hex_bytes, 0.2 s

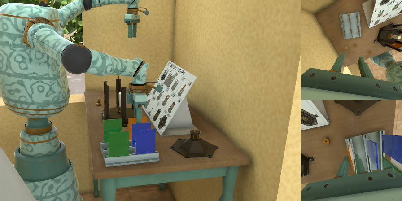R -42 444 1175, 0 100 1, 27 1 -96, 21. L -104 175 1856, 0 100 0, -40 -1 -91, 43. Base. Camera 1336, 1 29 96, 100 -2 0

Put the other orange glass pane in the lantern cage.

800800800800800800FFF8008008008008008009CA800800800
